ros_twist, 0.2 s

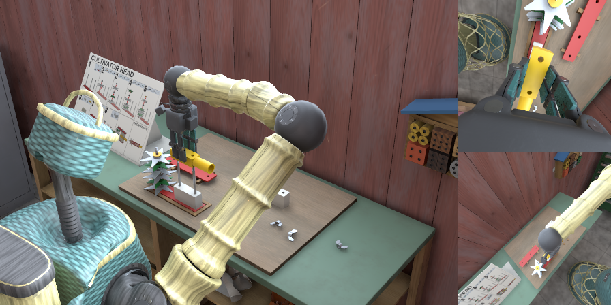R 561 107 209, 0 1 -100, 100 -9 0, 32. Camera -588 -949 1194, 67 52 -54, 60 -80 -3

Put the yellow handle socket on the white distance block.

twist: {linear: {x: 0.001, y: -0.001, z: -0.023}, angular: {x: 0.00, y: 0.04, z: 0.00}}
gripper: {position: 0.022}
